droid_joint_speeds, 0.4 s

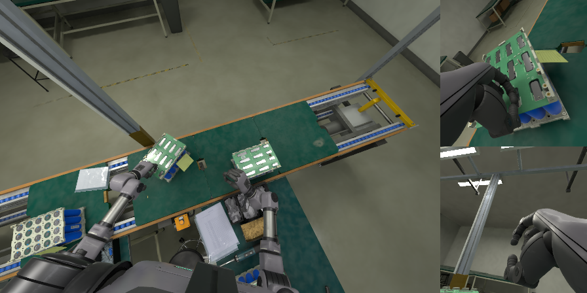R joints -13 -2 86 118 -71 -97, 346 22 1107, 28 93 -24, 38 12 92, 7, tips 16 31 108, 22 62 109, 5 43 74, -11 40 66, -27 38 59. L joints -27 32 95 35 -31 -8, 310 440 947, 0 0 -100, -99 13 1, 0, tips 15 -38 108, 21 -52 110, 5 -45 63, -12 -43 55, -28 -40 51. Torso joints 742. Base. Camera 215 11 1829, 35 7 -93, 20 -98 0

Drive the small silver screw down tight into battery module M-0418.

[0.00, 0.00, 0.00, 0.00, 0.00, 0.00, 0.92, 0.000, 0.000, 0.000, 0.000, 0.000, 0.000, 0.000, 0.000, 0.000, 0.000, 0.000, 0.000, 0.000, 0.000, 0.000, 0.19, 0.25, -0.17, 1.18, -0.40, -1.57, 1.00, 0.000, 0.000, 0.000, 0.000, 0.000, 0.000, 0.000, 0.000, 0.000, 0.000, 0.000, 0.000, 0.000, 0.000, 0.000, 0.000, 0.000, 0.000, 0.000]
